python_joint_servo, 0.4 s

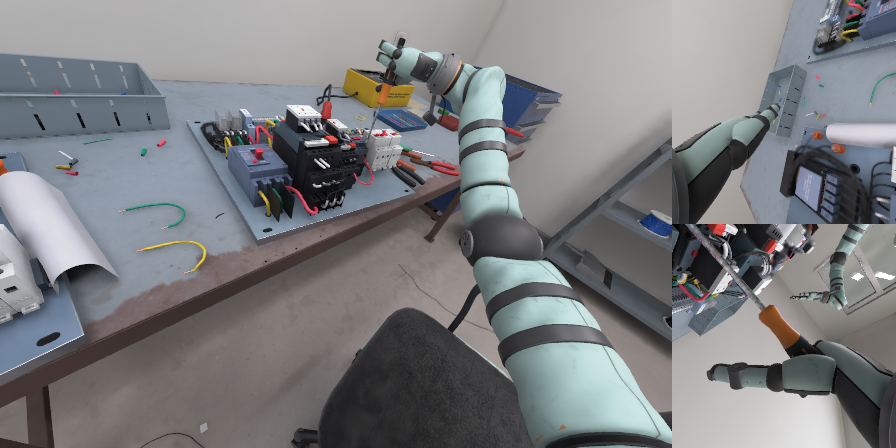R joints 99 56 9 42 134 -88 -119, 815 -359 267, 95 29 8, -30 95 13, 20, tips 73 0 86, 17 33 53, 6 34 54. L joints 139 65 -66 81 123 -126 74, 675 207 233, -4 27 -96, -98 15 9, 25, tips 47 -87 63, 22 -121 81, 3 -129 86. Torso joints 12. Base. Head -28 15. Camera 347 -45 315, 60 -45 -65, -41 -88 24
right.servo_j([1.735, 0.985, 0.155, 0.729, 2.347, -1.529, -2.081])
right.gripper.move(0.020)
right.move_thumb(0.073, 0.000, 0.086)
right.move_index(0.017, 0.033, 0.053)
right.move_middle(0.006, 0.034, 0.054)
left.servo_j([2.420, 1.130, -1.146, 1.413, 2.139, -2.198, 1.285])
left.gripper.move(0.025)
left.move_thumb(0.047, -0.087, 0.063)
left.move_index(0.022, -0.121, 0.081)
left.move_middle(0.003, -0.129, 0.086)
torso.move(0.012)
base.move(0.000, 0.000, 0.000)
head.move(-0.490, 0.262)

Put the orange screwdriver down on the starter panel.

right.servo_j([1.735, 0.985, 0.154, 0.729, 2.347, -1.529, -2.080])
right.gripper.move(0.029)
right.move_thumb(0.088, -0.002, 0.070)
right.move_index(0.020, 0.042, 0.055)
right.move_middle(0.006, 0.038, 0.049)
left.move_index(0.022, -0.120, 0.081)
head.move(-0.489, 0.264)
